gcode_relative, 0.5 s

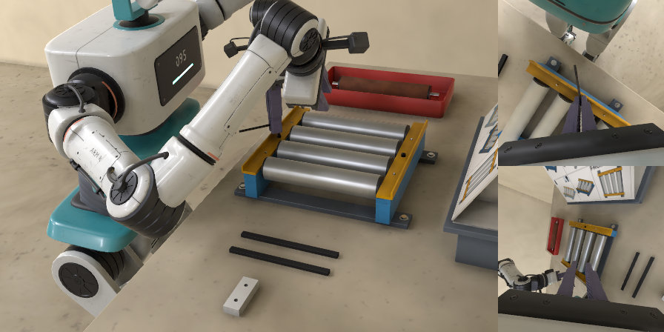R 453 -95 301, 0 71 -71, 0 -71 -71, 22. L 287 148 105, 0 0 -100, -58 81 0, 4. Base. Camera 677 -1054 755, -31 80 -51, 95 32 -8

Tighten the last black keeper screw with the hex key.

T2 G91 G1 X-0.6 Y7.0 Z-0.1 A0.0 B-0.2 C-60.6 S0.0
